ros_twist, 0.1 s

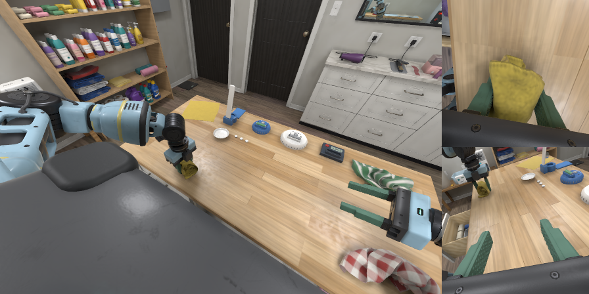R 464 -143 1017, 17 92 -34, 98 -18 -2, 68. L 383 371 866, 1 0 -100, 99 -11 1, 48. Base. Head 32 47. Camera 137 42 1391, 58 36 -73, 53 -85 0

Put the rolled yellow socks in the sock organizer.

right_twist: {linear: {x: 0.000, y: 0.000, z: 0.000}, angular: {x: 0.00, y: 0.00, z: 0.00}}
right_gripper: {position: 0.068}
left_twist: {linear: {x: 0.000, y: 0.000, z: 0.000}, angular: {x: 0.00, y: 0.00, z: 0.00}}
left_gripper: {position: 0.045}
cmd_vel: {linear: {x: 0.000, y: 0.000}, angular: {z: 0.00}}
head: {pan: 0.00, tilt: 0.00}
